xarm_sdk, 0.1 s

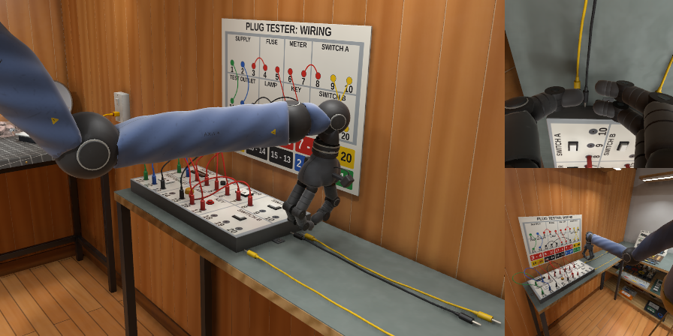R 929 -222 50, -9 12 -99, -98 -20 6, 14, tips 0 -19 159, 15 17 160, -15 17 160. Base. Camera 244 -1148 546, 47 83 -30, 87 -49 1
arm.set_servo_cartesian([928.7, -222.4, 50.4, 176.5, 7.9, -79.2])
arm.set_gripper_position(76)
arm.move_thumb(0.0, -18.8, 158.5)
arm.move_index(15.2, 17.4, 160.3)
arm.move_middle(-15.2, 17.2, 159.9)
base.move(0.0, 0.0, 0.0)

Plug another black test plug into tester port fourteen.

arm.set_servo_cartesian([931.8, -241.0, 25.5, 176.4, 7.9, -79.2])
arm.move_thumb(0.0, -19.1, 158.6)
arm.move_index(15.2, 18.1, 159.6)
arm.move_middle(-15.2, 17.4, 159.6)
base.move(-0.1, 0.0, 0.0)
